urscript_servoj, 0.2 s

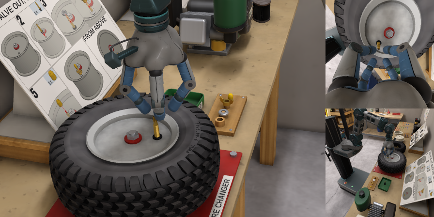R joints -5 4 16 99 0 65 65, 607 25 194, 0 0 -100, 45 -89 0, 31, tips 0 -25 157, 25 0 158, 0 25 157, -25 0 157. Torso joints 588. Camera 201 777 734, 39 -74 -54, -90 -43 -7
servoj([-0.0950, 0.0716, 0.2775, 1.7248, 0.0014, 1.1386, 1.1291])
rq_move(206)
set_thumb([0.000, -0.025, 0.157])
set_index([0.025, 0.000, 0.158])
set_middle([0.000, 0.025, 0.157])
set_ring([-0.025, 0.000, 0.157])
set_torso([0.588])

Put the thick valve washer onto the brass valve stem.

servoj([-0.0241, 0.0797, 0.2513, 1.7322, 0.0007, 1.1573, 0.9897])
rq_move(205)
set_index([0.025, 0.000, 0.157])
set_ring([-0.026, 0.000, 0.156])
